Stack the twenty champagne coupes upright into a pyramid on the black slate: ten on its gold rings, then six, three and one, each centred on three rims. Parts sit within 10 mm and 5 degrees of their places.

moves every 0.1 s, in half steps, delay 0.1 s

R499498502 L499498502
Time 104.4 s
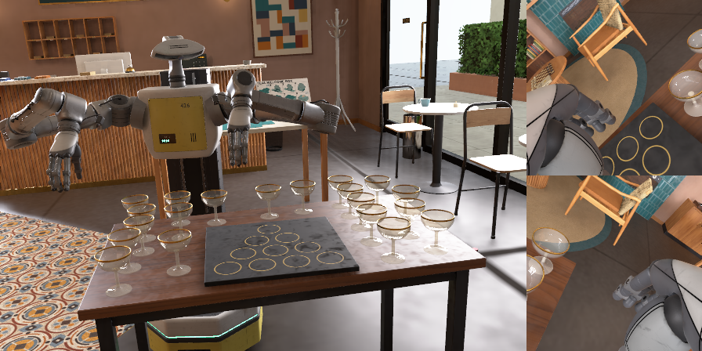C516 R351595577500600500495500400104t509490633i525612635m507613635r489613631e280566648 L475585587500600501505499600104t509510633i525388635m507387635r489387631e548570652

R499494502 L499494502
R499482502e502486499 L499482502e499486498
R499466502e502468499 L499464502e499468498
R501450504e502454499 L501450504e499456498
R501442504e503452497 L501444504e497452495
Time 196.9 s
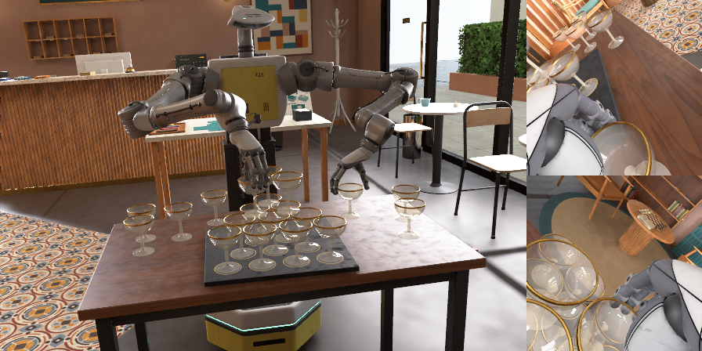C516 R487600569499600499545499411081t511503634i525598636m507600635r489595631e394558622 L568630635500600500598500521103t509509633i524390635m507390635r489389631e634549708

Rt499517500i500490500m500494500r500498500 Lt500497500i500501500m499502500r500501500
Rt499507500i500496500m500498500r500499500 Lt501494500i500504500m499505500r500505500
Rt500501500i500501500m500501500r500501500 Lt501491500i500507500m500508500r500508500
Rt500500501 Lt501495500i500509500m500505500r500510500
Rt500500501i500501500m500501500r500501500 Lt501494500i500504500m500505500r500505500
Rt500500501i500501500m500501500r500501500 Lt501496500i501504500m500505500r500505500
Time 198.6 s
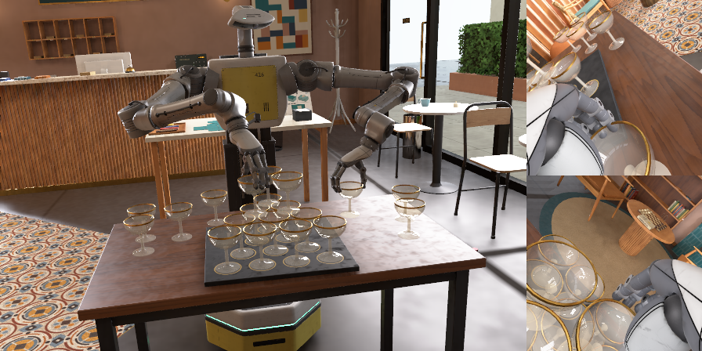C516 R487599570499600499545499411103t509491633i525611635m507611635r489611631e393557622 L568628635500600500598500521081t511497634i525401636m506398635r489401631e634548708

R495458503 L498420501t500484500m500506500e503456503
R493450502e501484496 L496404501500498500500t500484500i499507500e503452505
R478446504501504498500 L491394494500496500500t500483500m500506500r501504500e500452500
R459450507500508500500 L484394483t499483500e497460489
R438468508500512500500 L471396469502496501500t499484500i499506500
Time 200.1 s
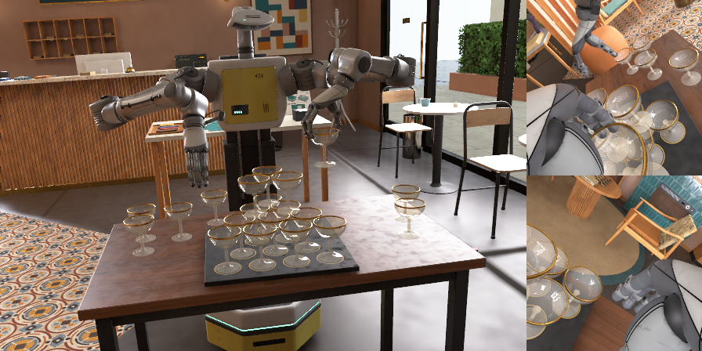C516 R447597574500600499507499400103t509491633i525611635m507611635r489611631e366553635 L540572600500600501595500533080t511497634i525402635m506399635r488401631e621536673

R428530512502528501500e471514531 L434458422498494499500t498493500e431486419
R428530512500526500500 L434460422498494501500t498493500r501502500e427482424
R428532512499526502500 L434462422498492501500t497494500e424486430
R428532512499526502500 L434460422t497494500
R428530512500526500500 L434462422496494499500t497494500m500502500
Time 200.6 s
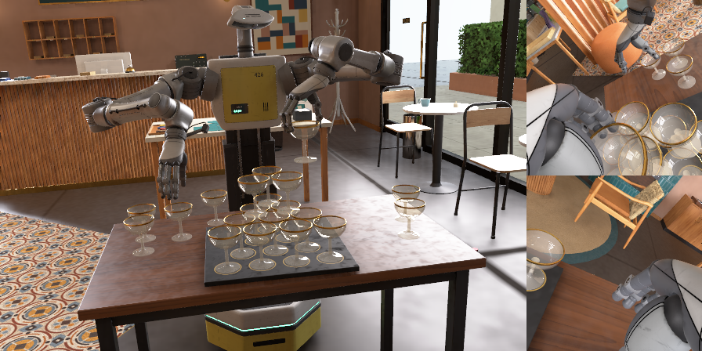C516 R428606577500600499482499402103t509491633i525611635m507611635r489611631e356555645 L523562578500600501593499538081t511497633i524401635m506399635r489401631e604532653

R430530512500524500500 L432470421496494499500t497494500i500501500
R428530514500524500500 L433482420498494501500t497494500
R430530512502522501500 L436508423498494501500t497494500
R433530511502518501500 L443534428496494501500t497494500
R441526511499514502500 L460568448496494499500t497494500
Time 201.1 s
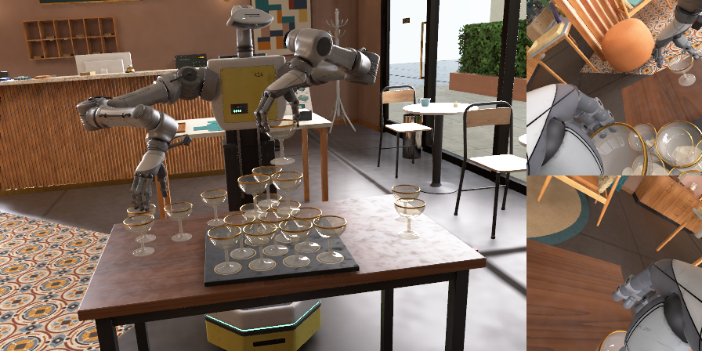C516 R409614579501600500462500408103t509491633i525611635m507611635r489611631e348555654 L505559557500600502591499542081t511497633i525401635m506399635r489401631e579528637

R449522511499512502500 L477590469t497494500e462544486
R461514508499510502500 L493602488496496501500t497494500e487554494
R469512506500506500500 L503602497t497494500e501556502
R480506505500504500500 L506590502498498501500t497494500e499554502
R488504505 L503572503t497494500
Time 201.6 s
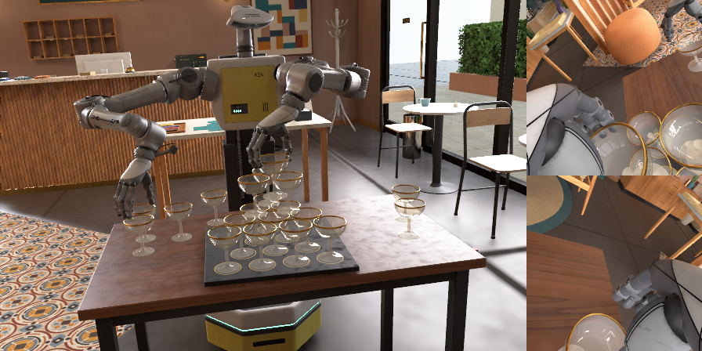C516 R397620580500600500454500411103t509491633i525611635m507611635r489611631e344554660 L501583551500600500589500545081t511497633i525401635m506399635r489401631e570538634

R495500503 L501548502t497494500
L503528505t497495500
L503510505t497495501
L503502503t497494501
R501498502 Lt497492500
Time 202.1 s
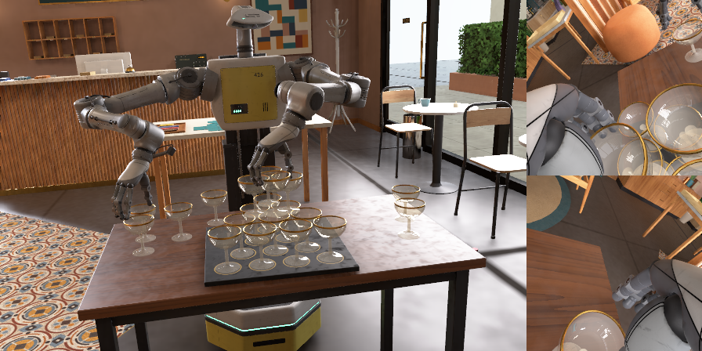C516 R396620581500600500453500412103t509491633i525611635m507611635r489611631e343554661 L500592551500600500589500545082t511498634i525401635m506399635r489401631e571546634

Lt497488500i499504501m500504500r501503500
Lt498479499i499509501m500507500r501504500
Lt498476499i499512501m500508500r501505501
R503496503 L505496505t498478499i499510501
R506494502 L507496504t497480499i499509500
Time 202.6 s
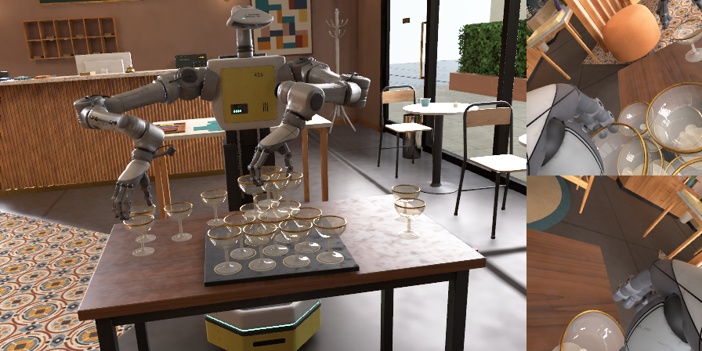C516 R396620581500600500453500411103t509491633i525611635m507611635r489611631e343554661 L501592551500600500589500545079t511496634i525402636m507399635r489401631e570546634

Lt497482499i499508500r501503500
Lt497482499m500507499
R503498503 Lt497483499i499506500m500506499
Lt497486500i499505501m500504500
R501500502 L501498504t496490500i499502500m500503500r501501500
R501510502 L500504506499500502500t496493500i499502500m500503500
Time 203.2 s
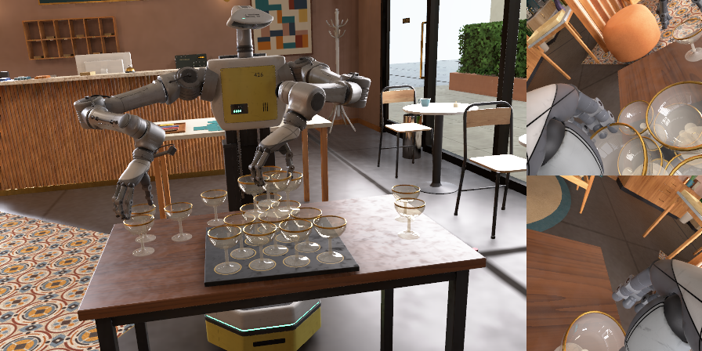C516 R397620580500600500453500411103t509491633i525611635m507611635r489611631e343554661 L501592551500600500589500545080t511496634i525402636m507399635r489401631e571546635

R501522502 L500512506497500503500t496492500
R503534503 L500522506497500503500t496492500
R501540502 L501528504t496491500
R501536502 L501526504t496492500r500502500
R501524502 L501518502t496492500i500501500
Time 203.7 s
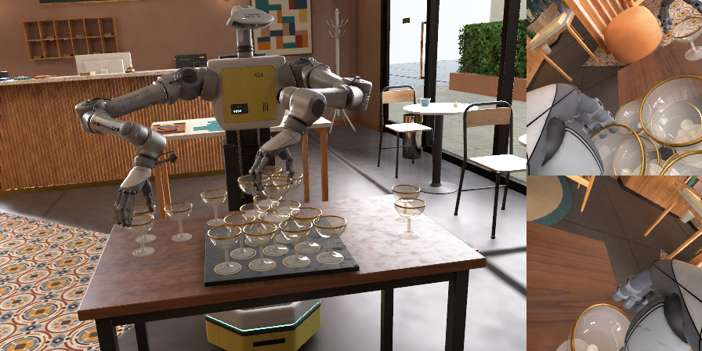C516 R397627581500600500454500411103t509491633i525611635m507611635r489611631e344557661 L501597551498600499589502545080t511497634i524402636m507399635r490400631e572549635

R501510502 Lt497493500
L503500503t497493500i500499500
Lt497494500
Lt497495500
Rt500502500i500498500m500498500r500498500 Lt498496500i500501500m500502500r500501500
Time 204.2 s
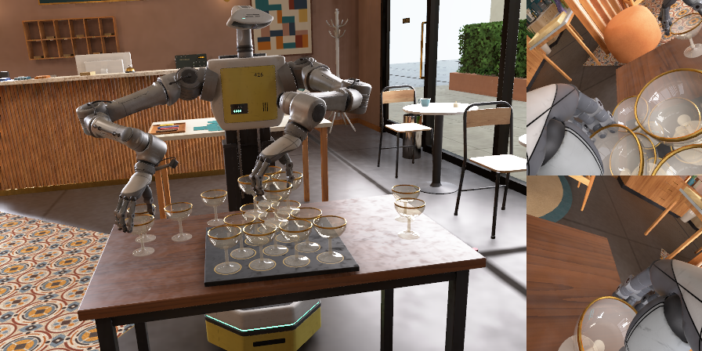C516 R397631581500600500453500411103t509491633i525611635m507611635r489611631e345559661 L501600551498600499589502545080t511497634i524402636m507399635r490400631e572551636

Rt501506500i500494500m500494500r500495500 Lt499499500i500501500m500501500
Rt501509500i500491500m500491500r500492500 Lt500501500i500499500m500499500r500499500
Rt502510500i500494500m500495500r500490500
Rt501505500i500495500m500495500r500495500 Li500498500m500499500r500499500
Rt500501500i500499500m500499500r500495500 Lt500501500i500498500m500499500r500498500
Rt500513501i499493501m500495500r500497500 Lt500503500i500497500m500497500r500497500
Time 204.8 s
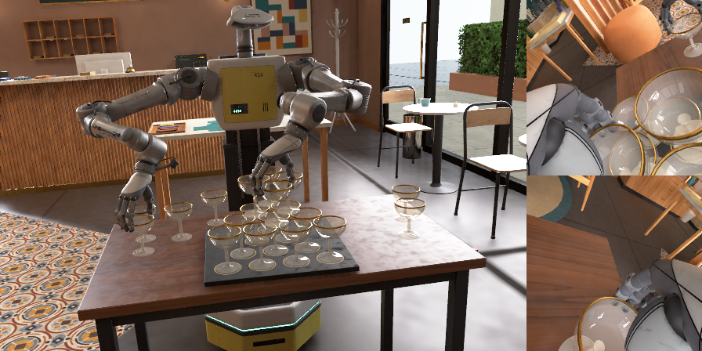C516 R397631580500600500453500411084t511502634i525602635m507603635r489601631e345559661 L501600551498600499589502545083t511498633i524401636m507397635r490399631e572551636

Rt501528499i499486501m500493500r500497500 Lt499507500i500494500m500494500r500494500
Rt502534498i499482501m500490500r500495500 Lt499509500i500494500m500491500r499491500
Rt501532498 Lt499507500i500492500r499493500
Rt501530498i499482500m500489500r500494500 Lm500497500r499497500
Rt501528498i499483500 Li501497500m500501500
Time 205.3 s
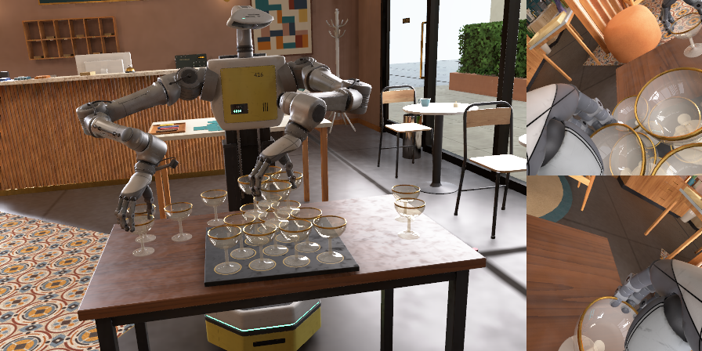C516 R397631581500600500453500411080t511505634i525600636m507602635r489599631e345559661 L501600551498600499589502545101t509508633i524392636m507388635r489389631e572551636

Rt501528498i499484500
R501492502t501527498i498485500m500490500 L501490504
R501484502t501526498i498486500m500491499 L501478504
R504468501t501525498i498487500 L503460503
R511458497t500524499m500492500r501496500 L507444504
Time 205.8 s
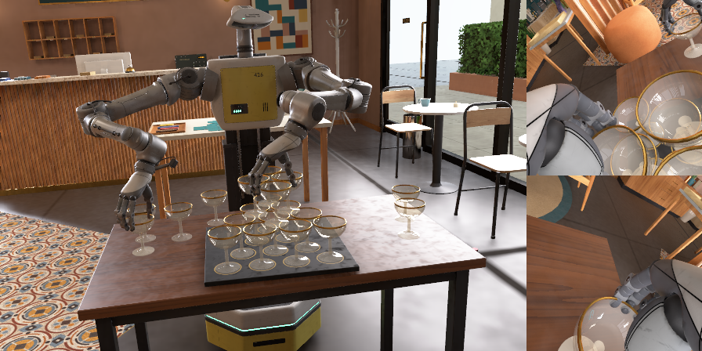C516 R397630581500600500453500411080t511504634i525599636m507601635r488598631e344559661 L501598551498600499589502545103t509509633i525390636m507389635r489389631e572550636

R530452489500496500500t500521499i499490500m500493500 L526432511500496500500e522462504
R550452483500492500500t500517500i499492500m500495500r501497500 L551432520502492501500e542462512
R569454475500488500500t500514500i499493500 L579460528502488501500e565482526
R579456470499484502500t499512500i499494500m500496500r500498500 L597494533500486500500e579502538
R581458468500480500500t499511500i499495501 L605520535500482500500e584512548
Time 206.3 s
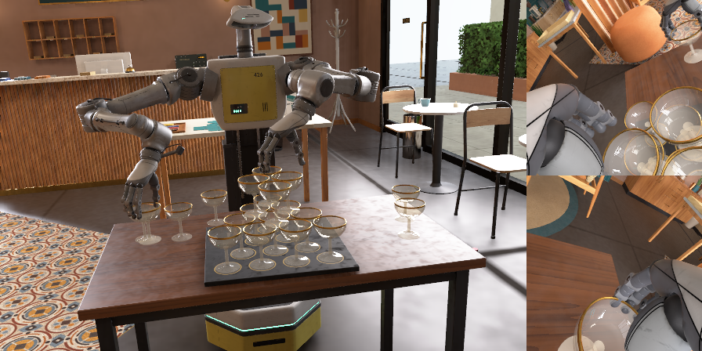C516 R406619577500600500458500409081t511503634i525599635m507601635r489598631e348556655 L510584555499600499587502550103t509509633i525390636m507389635r489389631e582542639

R581456468498476499500t499510501i499496501m500497500 L603528534502480501500
R579456470498476499500t499509501e544504454 L600534536502478501500
R579458470498476499500t499511500e548506453 L598534535502478501500
R579458470500474500500t500518500i499492500m500495500 L601534534502476501500
R581456470500472500500t501527499i499486501m500492500r501496500 L601534534501474498500
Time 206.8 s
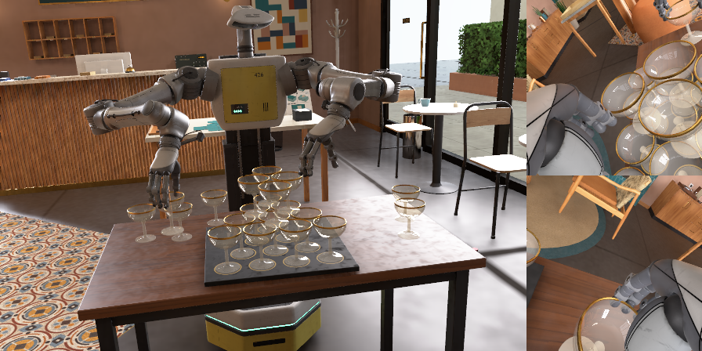C516 R427609568500600500477500403082t511503634i525600636m507602635r488598631e359557643 L536591563499600499576502565103t509509633i525390636m507389635r489389631e604546654

R581456470498472499500t500528498i499485500m500491500 L600534536501474498500
R581456470498472499500t500526499i499486501 L598534535502474499500
R577458469498474499500t500524499i498487500 L599534533502474501500e544502558
R577458469501476498500t500521499i498489500m499492500 L599534533500476500500
R577458467499476498500t500520499m500493500 L598534535501476498500
